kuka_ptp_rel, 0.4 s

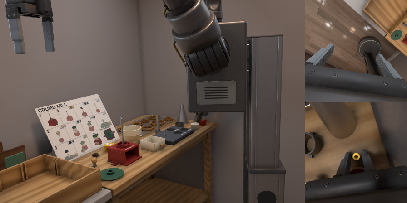R joints 126 127 -137 71 -42 -3 -116, 164 -807 15, 41 -22 -88, -47 -88 0, 28. L joints -21 147 29 91 -83 51 120, 462 429 546, 0 0 -100, 0 -100 0, 110. Torso joints 817. Base. Camera 57 1052 539, 20 -96 -20, -98 -19 -6

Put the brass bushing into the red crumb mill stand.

R: PTP_REL {A1 0.00, A2 0.12, A3 0.22, A4 0.17, A5 -0.19, A6 -0.16, A7 -0.06}
R: GRIP(0.0)
